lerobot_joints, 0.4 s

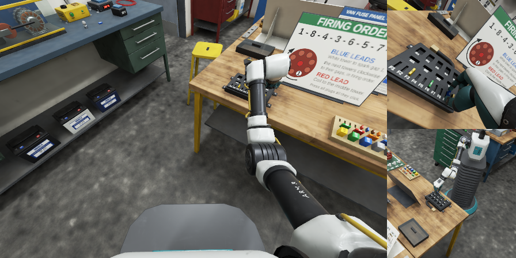R joints 50 5 72 -16 -84 29, 657 -336 57, 2 -2 -100, 82 -58 3, 7, tips 16 31 124, 16 60 125, 7 45 64, -10 43 56, -22 42 51. Torso joints 301. Base. Camera 103 -4 530, 59 -1 -81, -1 -100 0
{"j1.pos": 49.6, "j2.pos": 5.5, "j3.pos": 71.5, "j4.pos": -16.0, "j5.pos": -83.6, "j6.pos": 29.3, "grip.pos": 7, "thumb_x.pos": 15.7, "thumb_y.pos": 30.8, "thumb_z.pos": 124.2, "index_x.pos": 15.7, "index_y.pos": 60.0, "index_z.pos": 125.4, "middle_x.pos": 6.8, "middle_y.pos": 45.3, "middle_z.pos": 63.6, "ring_x.pos": -9.7, "ring_y.pos": 42.9, "ring_z.pos": 56.4, "little_x.pos": -21.8, "little_y.pos": 42.0, "little_z.pos": 51.3, "t1.pos": 300.8, "forward.pos": 0.0, "left.pos": 0.0, "turn_left.pos": 0.0}

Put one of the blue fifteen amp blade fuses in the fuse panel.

{"j1.pos": 49.4, "j2.pos": 5.6, "j3.pos": 71.3, "j4.pos": -15.9, "j5.pos": -83.2, "j6.pos": 29.4, "grip.pos": 0, "thumb_x.pos": 17.7, "thumb_y.pos": 44.8, "thumb_z.pos": 120.2, "index_x.pos": 17.7, "index_y.pos": 47.0, "index_z.pos": 121.4, "middle_x.pos": 6.7, "middle_y.pos": 45.3, "middle_z.pos": 63.5, "ring_x.pos": -9.8, "ring_y.pos": 43.2, "ring_z.pos": 56.6, "little_x.pos": -21.5, "little_y.pos": 42.1, "little_z.pos": 51.4, "t1.pos": 300.8, "forward.pos": 0.0, "left.pos": 0.0, "turn_left.pos": 0.0}
